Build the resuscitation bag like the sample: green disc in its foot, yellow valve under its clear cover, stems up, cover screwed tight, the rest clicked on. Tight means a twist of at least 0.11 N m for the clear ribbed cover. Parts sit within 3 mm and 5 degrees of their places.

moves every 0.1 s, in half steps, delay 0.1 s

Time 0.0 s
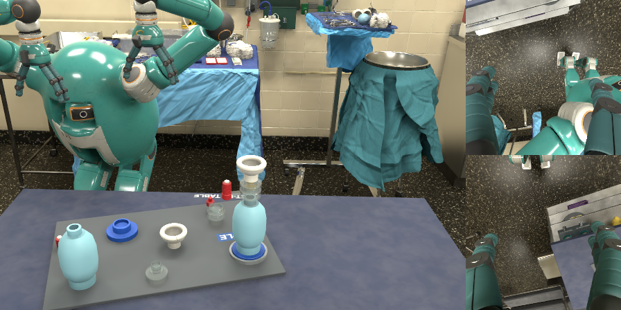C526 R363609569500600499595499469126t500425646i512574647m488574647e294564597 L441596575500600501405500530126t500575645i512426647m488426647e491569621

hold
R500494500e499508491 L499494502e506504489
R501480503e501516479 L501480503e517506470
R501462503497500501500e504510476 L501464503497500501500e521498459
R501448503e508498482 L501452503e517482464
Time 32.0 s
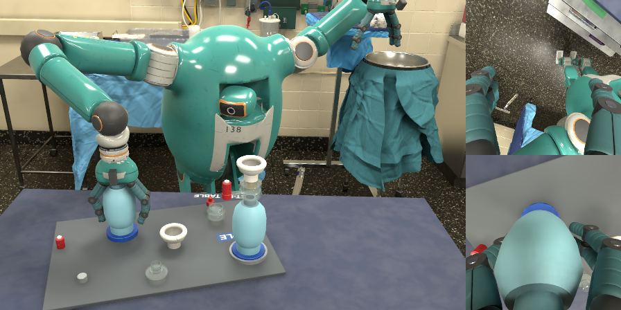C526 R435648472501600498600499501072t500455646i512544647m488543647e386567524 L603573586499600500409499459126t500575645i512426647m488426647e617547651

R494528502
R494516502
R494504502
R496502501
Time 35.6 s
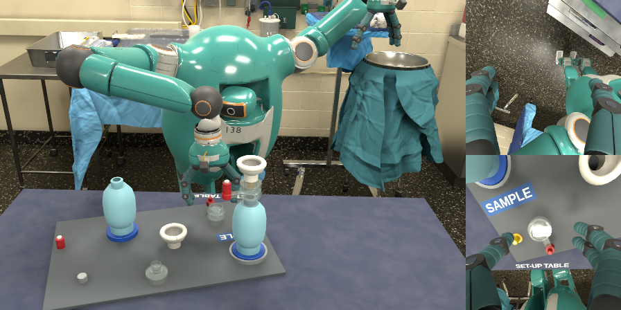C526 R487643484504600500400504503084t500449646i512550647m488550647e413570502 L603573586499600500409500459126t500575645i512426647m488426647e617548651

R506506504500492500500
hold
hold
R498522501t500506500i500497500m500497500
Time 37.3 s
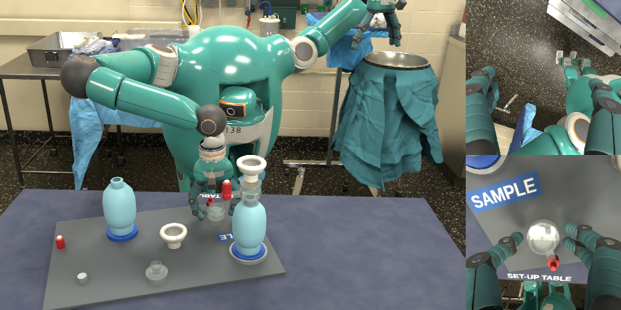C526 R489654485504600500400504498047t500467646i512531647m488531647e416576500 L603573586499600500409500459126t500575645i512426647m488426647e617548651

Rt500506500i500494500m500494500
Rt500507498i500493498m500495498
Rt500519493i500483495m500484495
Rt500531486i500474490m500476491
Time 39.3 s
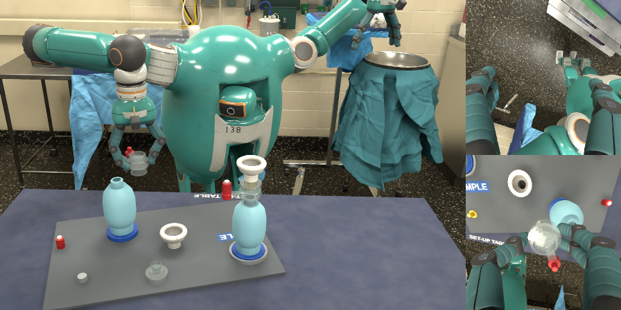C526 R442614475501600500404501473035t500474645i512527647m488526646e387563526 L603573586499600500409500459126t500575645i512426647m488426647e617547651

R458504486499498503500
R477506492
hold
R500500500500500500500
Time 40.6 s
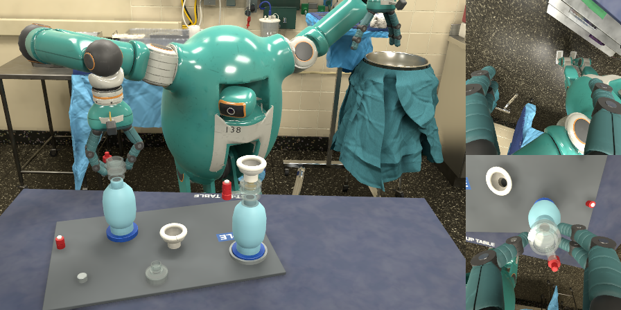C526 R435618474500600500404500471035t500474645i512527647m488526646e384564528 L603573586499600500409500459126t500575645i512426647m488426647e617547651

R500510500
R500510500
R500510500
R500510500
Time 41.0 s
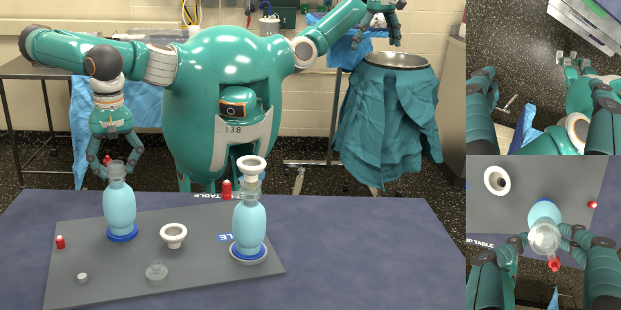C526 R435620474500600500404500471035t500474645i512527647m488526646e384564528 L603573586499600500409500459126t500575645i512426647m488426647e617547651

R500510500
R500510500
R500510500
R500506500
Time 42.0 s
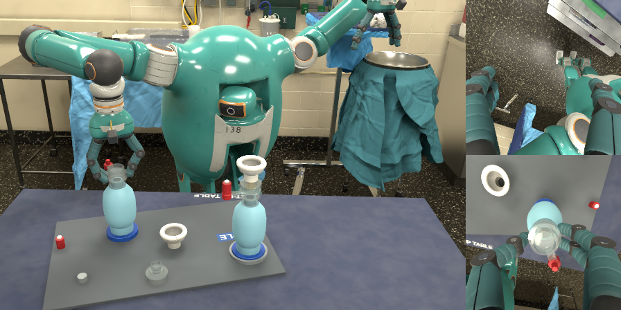C526 R435622474500600500404500471035t500474645i512527647m488526646e384565528 L603573586499600500409500459126t500575645i512426647m488426647e617547651

R500506500t500535483i500467486m500470488
R500514500t500538480i500465484m500467486
R500518500t500539480i500464484
R498524501
R498530501
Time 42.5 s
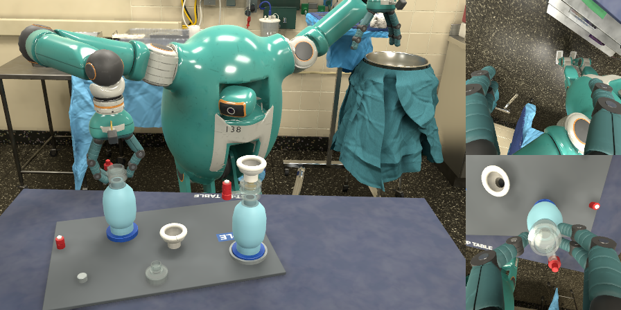C526 R435622474500600499404500471035t500474644i512527646m488526646e384565528 L603573586499600500409499459126t500575645i512426647m488426647e617547651

R498536501t500539479i500465486
hold
R497530499
R497516499
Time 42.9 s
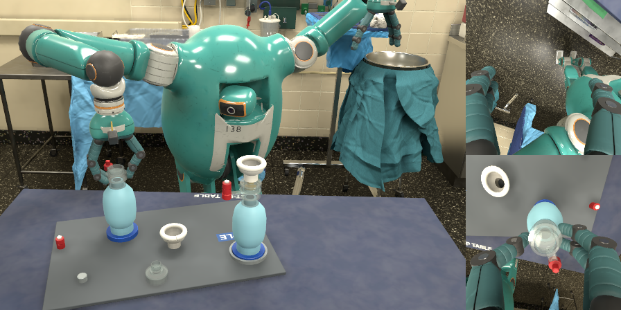C526 R435623474500600499404500471035t500475644i512527646m488526646e384565528 L603573586499600500409499459126t500575645i512426647m488426647e617547651

R498504501
R498502501
R500502500
R500502500
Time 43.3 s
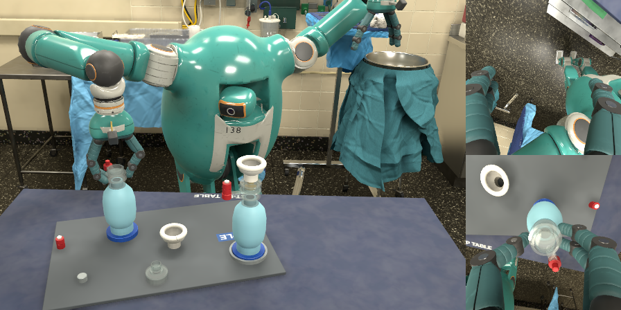C526 R435622474500600500404500471035t500475644i512527647m488526646e384565528 L603573586499600500409500459126t500575645i512426647m488426647e617548651

hold
Rt500530486i500473490m500474491
Rt500511497i500490498m500491498
R500500500t500499500i500501500m500501500
Rt500498500i500502500m500502500
Rt500498500i500503500m500503500
R500498500t500497500i500504500m500504500
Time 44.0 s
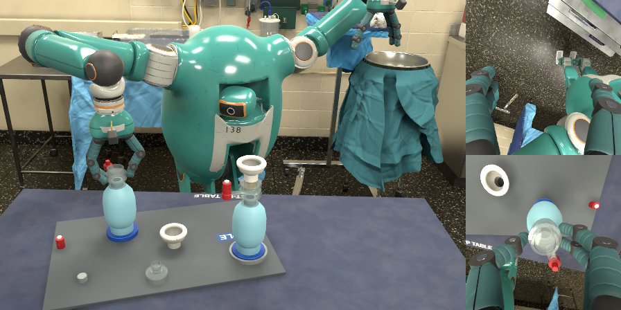C526 R435622474500600500404500471040t500472644i512530647m488529646e384565528 L603573586499600500409500459126t500575645i512426647m488426647e617547651

R500490500t500492501i500507500m500508500
R500472500t500492501m500506500
R503456501i500503500
R517452506500498500500
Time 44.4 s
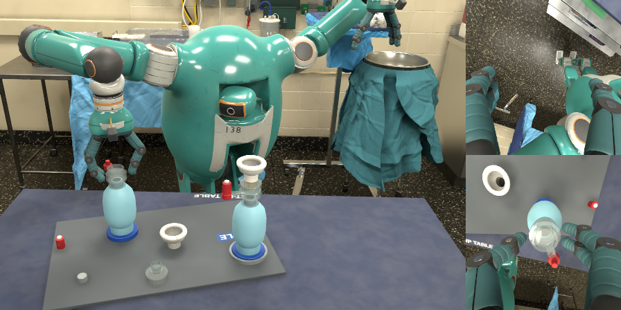C526 R435618474500600500404500471054t500465645i512536647m488535646e384564528 L603573586499600500409500459126t500575645i512426647m488426647e617547651

R536458516500496500500
R569472529502488499500
R594488539504478499500
R606510541504468499500
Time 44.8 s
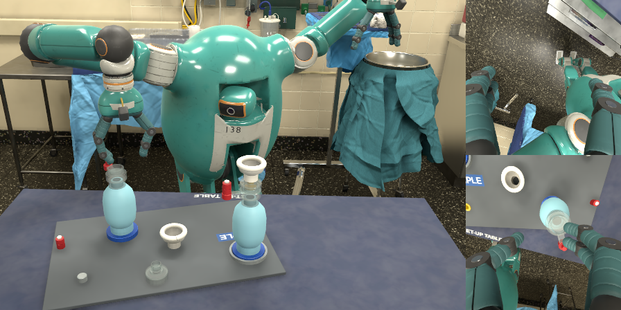C526 R446610478500600501406500465055t500463645i512536647m488536646e389563523 L603573586500600500409500459126t500575645i512426647m488426647e617547651

R606528536503462497500e550500453
R607544532503460497500e557498448
R603552527504458499500e564510443
R599560524506458498500e569522441
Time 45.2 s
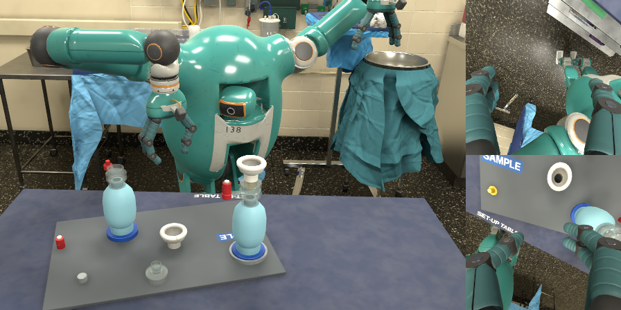C526 R466615485501600503418502444055t500463645i512536647m488536646e398563514 L603573586500600500409500459126t500575645i512426647m488426647e617547651

R596568521506460498500e571528445
R590572517504464499500e573530450
R587572514503468497500e575534456
R577572511504478499500e572534464
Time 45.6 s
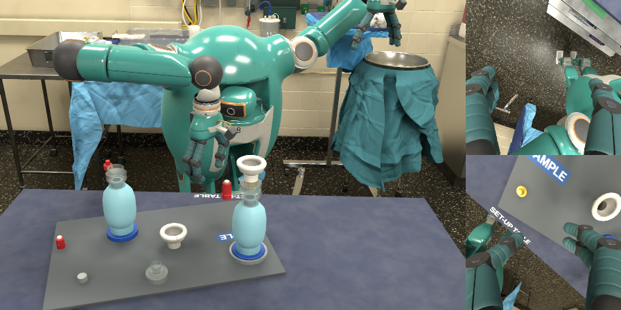C526 R489631490500600507440505420055t500463645i512536647m488536646e418570500 L603573586500600500409500459126t500575645i512426647m488426647e617547651

R566562509502486499500
R550550507
R536540505
R520520501
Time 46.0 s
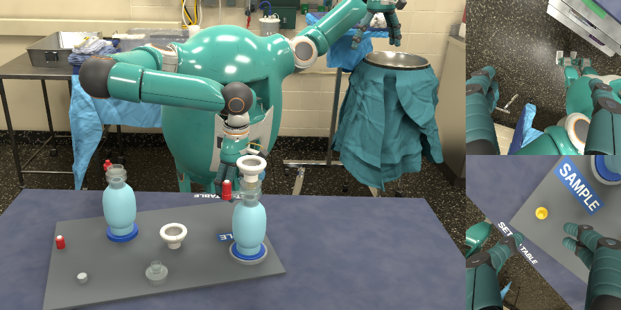C526 R502644492499600508448507415055t500463645i512536647m488536646e430576495 L603573586499600500409500459126t500575645i512426647m488426647e616547651

hold
hold
hold
R494514502t500505500i500495500m500495500
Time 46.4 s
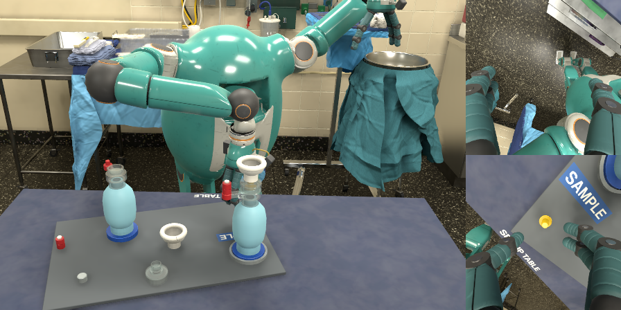C526 R504645492500600508448507415055t500463645i512536647m488536646e430577495 L603573586499600500409500459126t500575645i512426647m488426647e617547651

R493528503497500499500
R493536503i500495500
R496538501t500505500i500495500m500495500
R498534501t500505500i500495500m500495500
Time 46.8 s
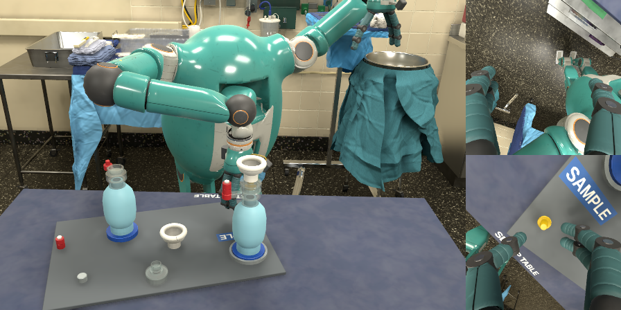C526 R502651492500600507448506415046t500468645i512531647m488531646e429580495 L603573586499600500409500459126t500575645i512426647m488426647e617547651

R500524500i500495500m500495500
R500512500t500510498i500491498m500492499
Rt500501500i500498500m500499500
hold
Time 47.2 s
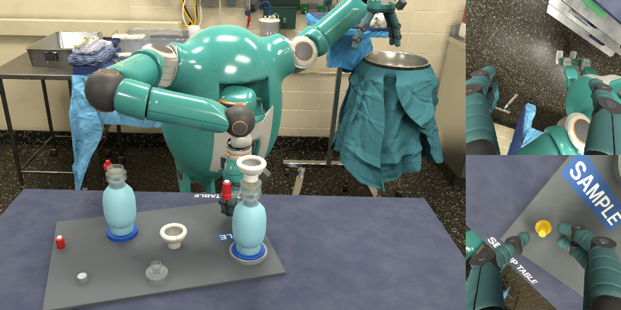C526 R502656492500600507448506415031t500476645i512524646m488524646e429582495 L603573586499600500409500459126t500575645i512426647m488426647e617547651

hold
Rt500503500i500496500m500497500
Rt500504500i500495500m500496500
Rt500504500i500495500m500496500
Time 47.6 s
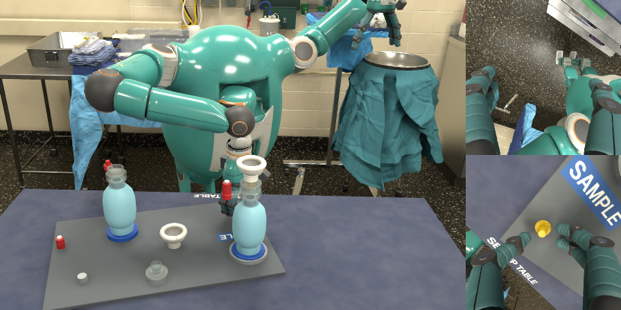C526 R502656492500600507448506415032t500475645i512523647m488524646e429582495 L603573586499600500409500459126t500575645i512426647m488426647e617547651

Rt500504500i500495500m500496500
Rt500504500i500495500m500496500
Rt500504500i500495500m500496500
Rt500504500i500495500m500496500
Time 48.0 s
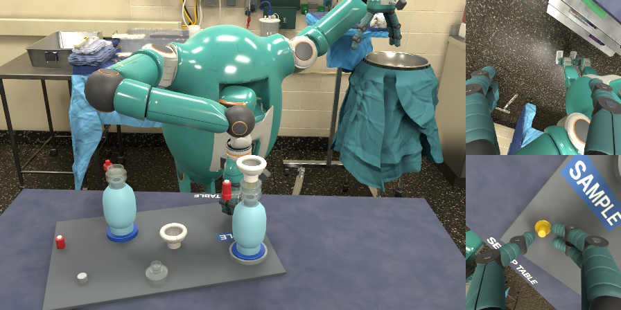C526 R502656492500600507448506415020t500481645i512517647m488519646e429582495 L603573586499600500409500459126t500575645i512426647m488426647e617547651

Rt500504500i500495500m500496500
Rt500504501i500495500m500496501
Rt500504501i500495500m500496501
Rt500504500i500495500m500495500
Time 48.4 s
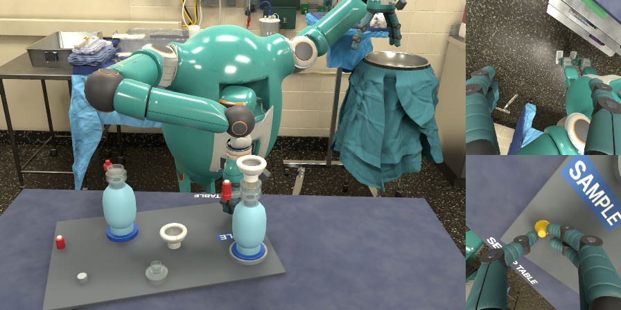C526 R502656492500600507448506415012t500485646i512512647m488515647e429582495 L603573586499600500409500459126t500575645i512426647m488426647e617547651

Rt500506500i500494500m500494500
Rt500501499i500500499m500494499
Ri500500499m500494500
Rt500500499m500494500
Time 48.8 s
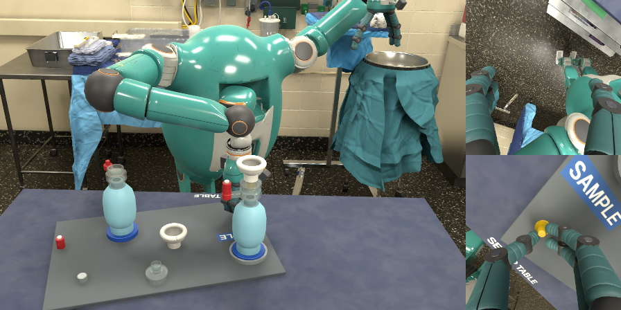C526 R502655492500600507448506415007t500486646i512511647m488508647e429581495 L603573586499600500409500459126t500575645i512426647m488426647e617547651

Rt500504499i500496499m500499499
Rt500506498i500494498m500499498
hold
R500498500
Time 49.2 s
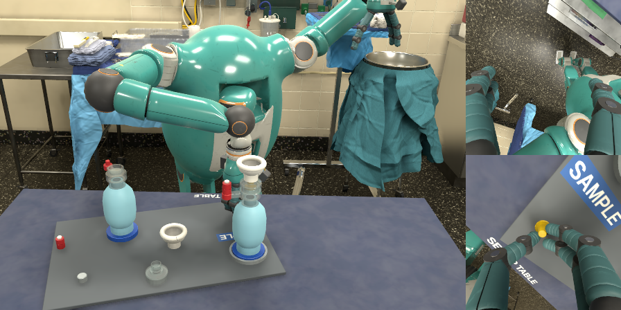C526 R502656492500600507448506415004t500488645i512511647m488506645e429582495 L603573586499600500409500459126t500575645i512426647m488426647e617547651

R497482499
R490462497500504500500t500504499i500494498
R474444493498508501500
R454434488498514501500
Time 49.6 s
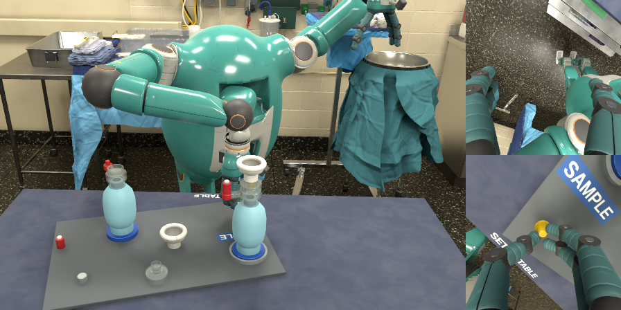C526 R499648492500600506445505416004t500488645i512511647m488506645e426578496 L603573586499600500409500459126t500575645i512426647m488426647e617547651

R436428484498520501500
R423424478498526501500
R416428477498530501500e425458544
R414430477498532501500
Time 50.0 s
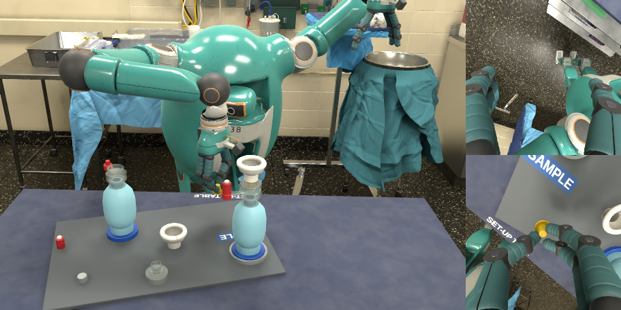C526 R484632487501600504431504428003t500488645i512511647m488506645e411569503 L603573586499600500409499459126t500575645i512426647m488426647e617547651

R412436476496534501500
R409440475496536501500
R407442476499534503500
R404444475499534503500
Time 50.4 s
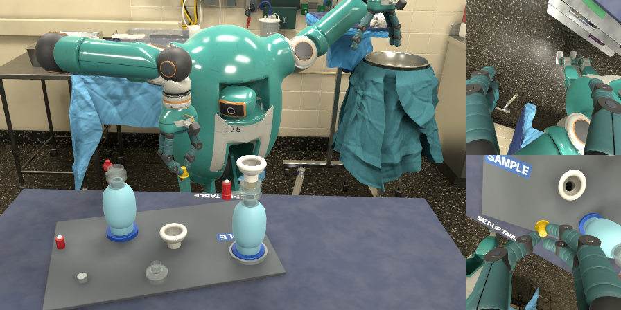C526 R464619482502600502415502448003t500488645i512511647m488506645e397564515 L603573586499600500409499459126t500575645i512426647m488426647e616547651

R404448475497532503500
R404454475497528503500
R412466476499522503500
R422480481499518503500
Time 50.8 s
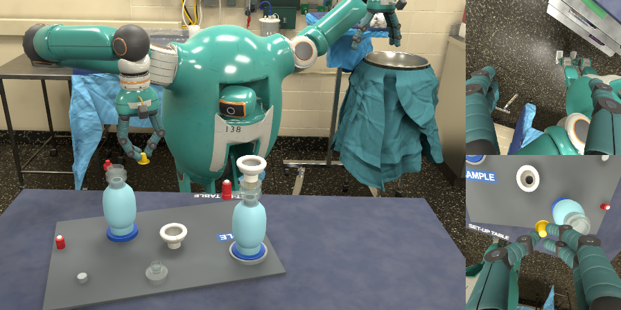C526 R444609477501600500406501467003t500488645i512511647m488506645e387563525 L603573586499600500409499459126t500575645i512426647m488426647e616547651

R439494485499512503500
R454502488498508501500
R474506493
hold
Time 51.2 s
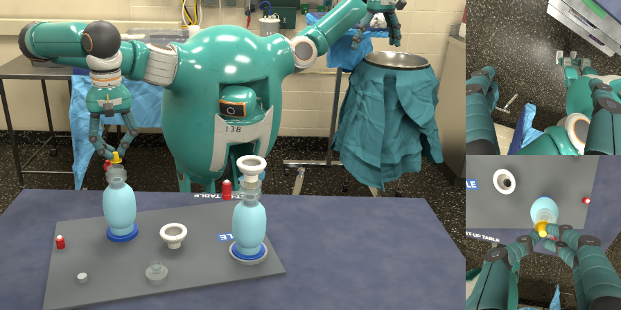C526 R433609475500600499404500474003t500488645i512511647m488506645e384563529 L603573586499600500409500459126t500575645i512426647m488426647e616547651

hold
hold
hold
hold
R503504501
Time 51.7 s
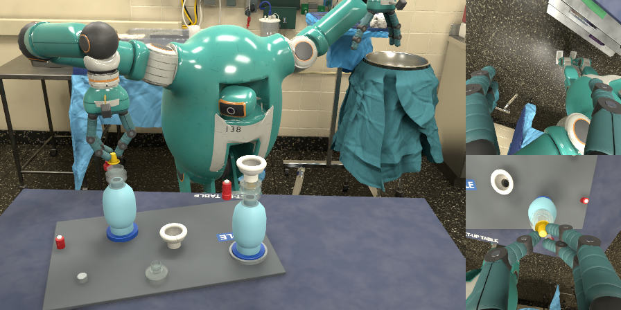C526 R433609475500600499404500473003t500488645i512511647m488506645e384563529 L603573586499600500409500459126t500575645i512426647m488426647e616547651

R503508501
R502510499
R500508500
R500508500
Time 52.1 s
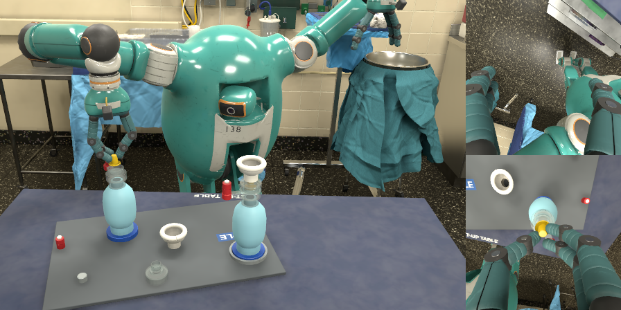C526 R434610475500600499404500473003t500488645i512511647m488506645e384563529 L603573586499600500409500459126t500575645i512426647m488426647e616547651

R500510500
R500510500
R500510500
R500510500
